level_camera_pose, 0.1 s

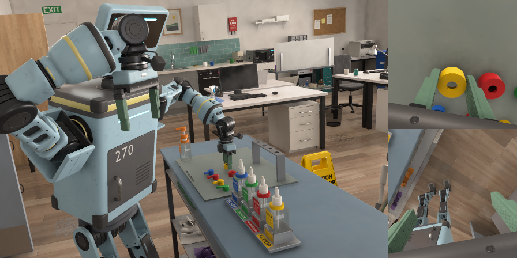R -143 180 826, 0 100 0, -49 0 -87, 110. L 115 625 1626, 0 100 0, 31 0 -95, 37. Base. Camera 1515, -2 25 97, 100 9 0
R464545456500600500451500413110 L529656657500600500531500405037 B500500500

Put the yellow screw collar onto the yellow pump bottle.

L532648650499600501554501416000
